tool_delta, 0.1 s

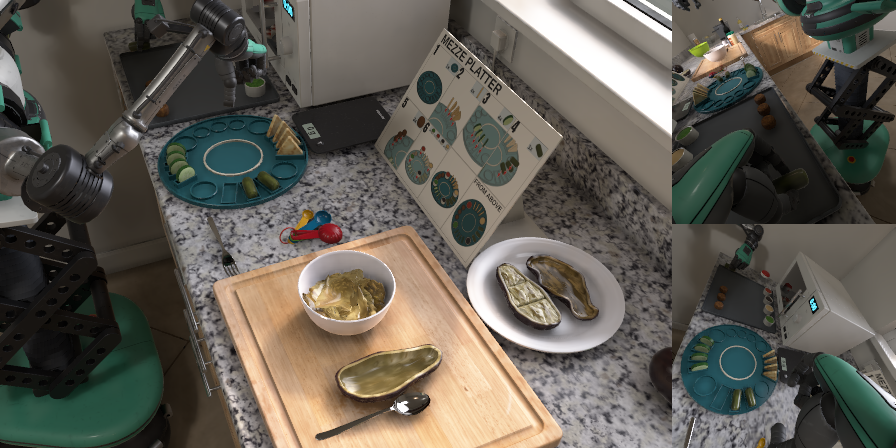R -178 683 1088, 0 100 0, 12 0 99, 29, tips 16 16 107, 16 78 108, 6 43 75, -10 41 66, -21 39 59. L -522 921 1716, -26 96 -10, -34 1 94, 8, tips 15 -30 124, 15 -62 125, 7 -44 66, -10 -40 59, -21 -40 53. Base. Camera 973, 0 67 74, 100 0 0

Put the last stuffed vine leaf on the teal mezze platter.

R500500500500500500499t500501500m500500500r500500499l500500500 L506472469502500494492t501489497i501510497m500500498r500499498l500500499 B500500500
